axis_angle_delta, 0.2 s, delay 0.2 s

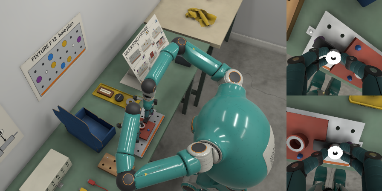R 422 47 80, 0 0 -100, 23 -97 0, 21, tips 0 -19 145, 12 19 146, -12 19 146. L 424 204 78, 0 1 -100, 51 -86 -1, 21, tips 0 20 145, 12 -19 147, -12 -19 147. Base. Camera 81 766 1272, 28 -54 -79, -89 -45 -1

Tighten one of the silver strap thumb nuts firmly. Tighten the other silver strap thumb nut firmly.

right position: -0.1 0.0 0.0; rotation: 0.00 0.00 1.00 17.6; gripper: 3.0; thumb: 0.0 -0.4 0.0; index: 0.0 0.4 0.0; middle: 0.0 0.5 0.0
left position: 0.0 0.0 0.0; rotation: -0.03 -0.01 1.00 17.2; gripper: 3.1; thumb: 0.0 0.5 0.0; index: 0.0 -0.5 0.0; middle: 0.0 -0.5 0.0
base: 0.0 0.0 0.0
